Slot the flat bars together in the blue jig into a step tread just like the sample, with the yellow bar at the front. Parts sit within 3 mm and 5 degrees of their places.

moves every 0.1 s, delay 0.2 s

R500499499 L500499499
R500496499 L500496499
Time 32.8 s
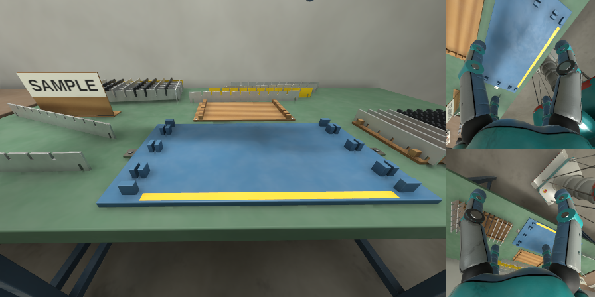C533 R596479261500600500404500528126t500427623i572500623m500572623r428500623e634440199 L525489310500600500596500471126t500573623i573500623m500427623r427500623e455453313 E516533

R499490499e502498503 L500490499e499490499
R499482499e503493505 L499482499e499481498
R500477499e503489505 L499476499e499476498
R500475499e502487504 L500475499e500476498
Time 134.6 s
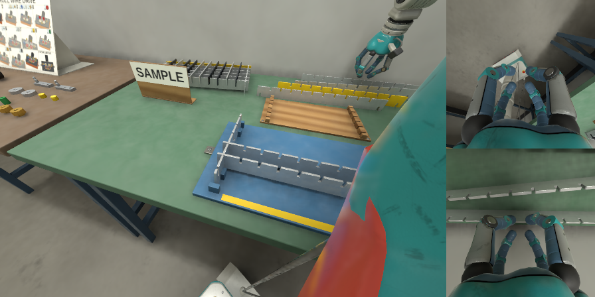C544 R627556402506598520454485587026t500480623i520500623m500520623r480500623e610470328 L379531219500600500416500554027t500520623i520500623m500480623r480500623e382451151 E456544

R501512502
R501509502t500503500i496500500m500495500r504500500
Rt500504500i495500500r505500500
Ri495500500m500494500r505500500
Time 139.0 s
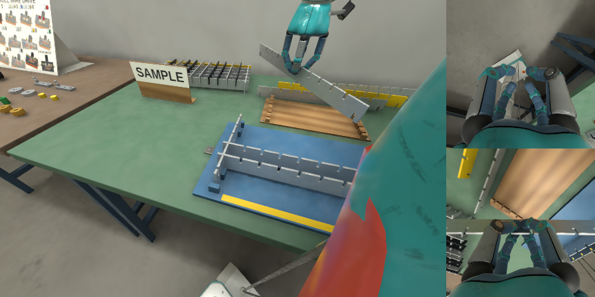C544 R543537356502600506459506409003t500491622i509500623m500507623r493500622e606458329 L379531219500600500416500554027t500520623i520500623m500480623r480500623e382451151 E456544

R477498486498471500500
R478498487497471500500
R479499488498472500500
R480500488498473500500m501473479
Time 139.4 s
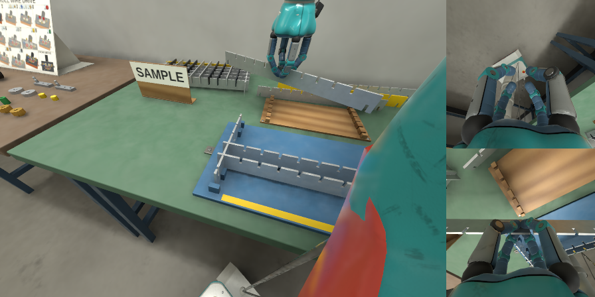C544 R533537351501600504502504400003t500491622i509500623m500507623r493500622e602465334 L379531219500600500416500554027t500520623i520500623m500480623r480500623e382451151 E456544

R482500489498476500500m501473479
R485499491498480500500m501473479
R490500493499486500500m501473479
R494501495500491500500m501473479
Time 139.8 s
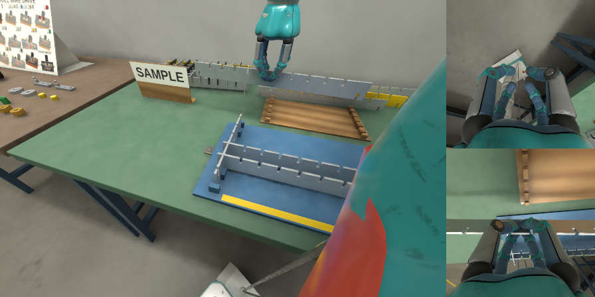C544 R524537346500600501541501409003t500491622i509500623m500507623r493500622e596473338 L379531219500600500416500554027t500520623i520500623m500480623r480500623e382451151 E456544

R497500497500495501500m501473479
Rm502473479
Rm502473479
Rm502473479
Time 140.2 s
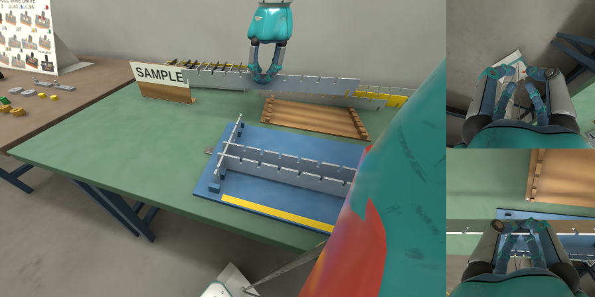C544 R521538344500600500555500417003t500491622i509500623m500507623r493500622e593475339 L379531219500600500416500554027t500520623i520500623m500480623r480500623e382451151 E456544

Rm502473479 B499500499
Rm502473479 B491500495
Rm502473479r524500483 B477500487
Rm502473479 B462500482
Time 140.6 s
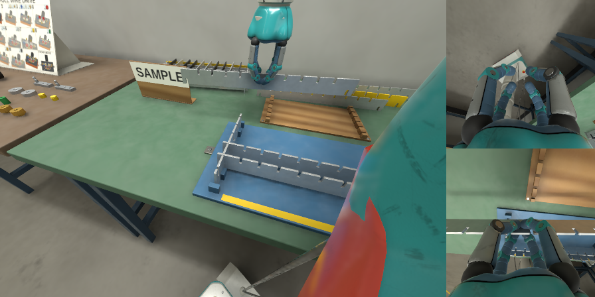C544 R521538344499600500555500417003t500491622i509500623m500507623r493500622e594475339 L379531219501600500416500554027t500520623i520500623m500480623r480500623e382451151 E456544

Rm502473479 B452499479
R503498498t501517489m502473479 L502497498 B449499474
R501499500t501517489m502473479 L500499501 B453499471
Rt501517489m502473478 B461498473
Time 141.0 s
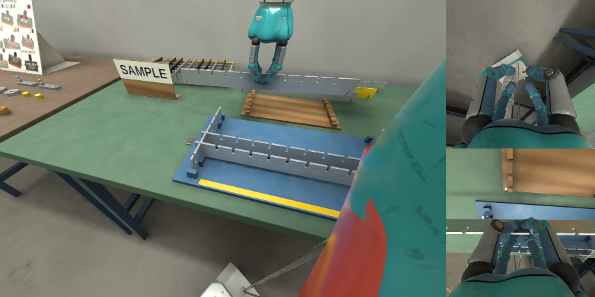C544 R521538343499600500555500417003t500491622i509500623m500507623r493500622e594475339 L379530219501600500416500554027t500520623i520500623m500480623r480500623e382451151 E456544

Rt501517489i472500478m502473478 B475498481
R497498500500500499500t501517489m502473479 L498500499
R497499502t501517489m502473479
Rt501517489m502473479
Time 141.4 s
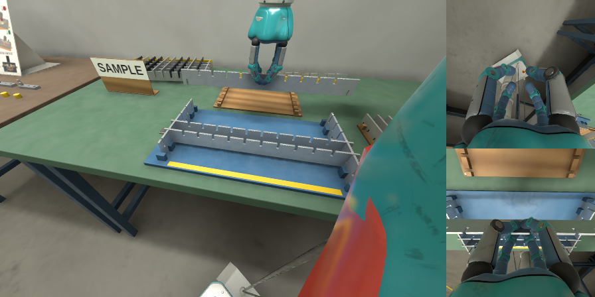C544 R521538344499600500555501417002t500491622i509500623m500507623r493500622e593475340 L378530219500600500416500554027t500520623i520500623m500480623r480500623e381452152 E456544

Rt501517489m502473479
Rt501517489m502473479
Rt501517489m502473479
Rt501517489m502473479
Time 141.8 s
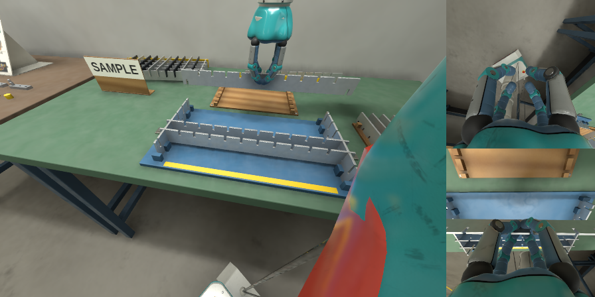C544 R521538344500600500555500416002t500491622i509500623m500507623r493500622e594475339 L379531219501600500416501554027t500520623i520500623m500480623r480500623e382451151 E456544

Rt501517489m502473479
Rt501517489m502473479
Rt501517489m502473479
R500499500t501517489m502473479 B500500500
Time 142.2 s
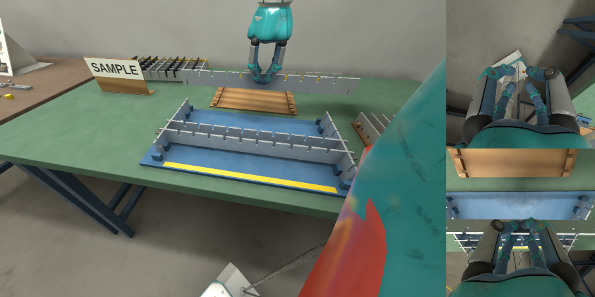C544 R521538344500600500555500416002t500491622i509500623m500507623r493500622e594475339 L379531219501600500416501554027t500520623i520500623m500480623r480500623e382451151 E456544

R499503500500500501500t501516489m502473479
R499508500500500502500t501516489m502473479
R499514500501500503500t501516489m502473479
R498516501t501516490m502473479
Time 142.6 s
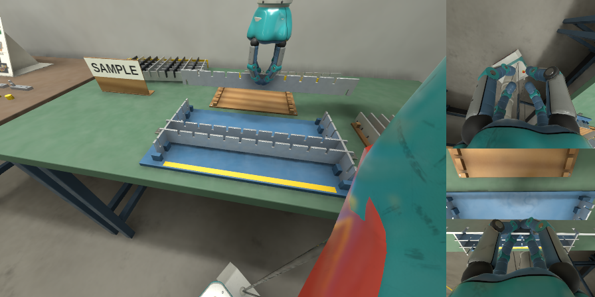C544 R521539344499600500555500416003t500491622i509500623m500507623r493500622e593476339 L379531219501600500416500554027t500520623i520500623m500480623r480500623e382451151 E456544

R498514501500500502500t501516490m502473479
R499509500t501516490m502473479
Rt501517489m503473479
Rt501517489m503473479
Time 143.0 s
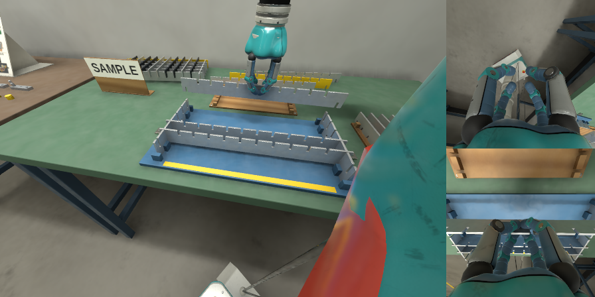C544 R520546344496600501555503416003t500491622i509500623m500507623r493500622e593479339 L379531219500600500416500554027t500520623i520500623m500480623r480500623e382451151 E456544

Rt501517489m503473479
Rt501516489m503473479
R500498500t501516490m503473479
R498497500500499501500t501516490m503473479
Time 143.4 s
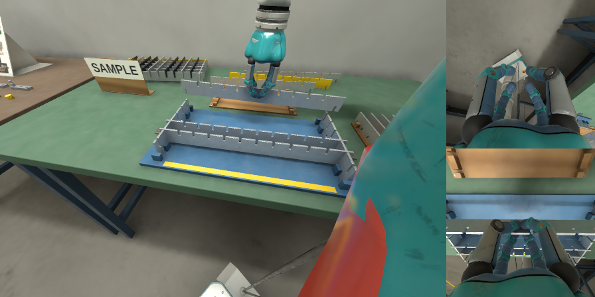C544 R520547344496600500555503416002t500491622i509500623m500507623r493500622e593480339 L379531219500600500416500554027t500520623i520500623m500480623r480500623e382451151 E456544

R496496500499499502500t501516490m503473479
R497498501499499502500t501517489m503473479
R499501501t501517489m503473479
R501503501t501516489m503473479
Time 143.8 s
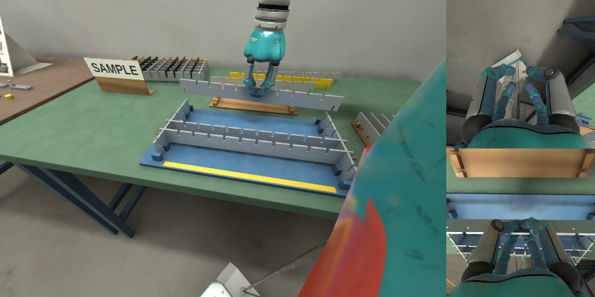C544 R519546344494600500555503417003t500491622i509500623m500507623r493500622e593480339 L379531219500600500416500554027t500520623i520500623m500480623r480500623e382451151 E456544

R502504500t501516489i472500477m503473479
R501504499t501516489m503473479
R499503498t501516489m503473479
R498502497t501516490m503473479
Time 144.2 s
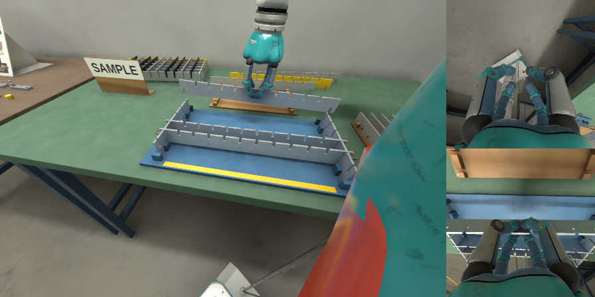C544 R518548345493600499556503417002t500491622i509500623m500507623r493500622e593481339 L379531219500600500416500554027t500520623i520500623m500480623r480500623e382451151 E456544

R499502498t501516490m503473479
R501503500t501516490m503473479
R503503502t501516489m503473479r523500483
R502502502t501516489m503473479
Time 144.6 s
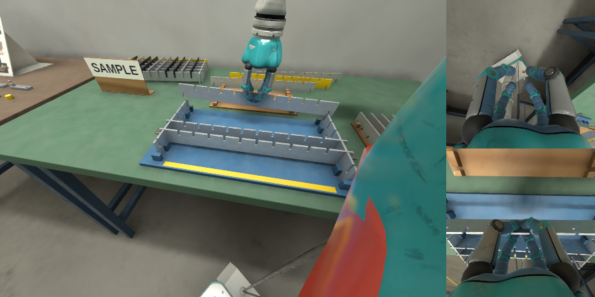C544 R518550344494600499556503417003t500491622i509500623m500507623r492500622e593482339 L379531219500600500416500554027t500520623i520500623m500480623r480500623e382451151 E456544

R500502500t501516489m503473479
R498502497t501516489m503473479
R498502496t501516489m503473479
R500502498t501516490m503473479
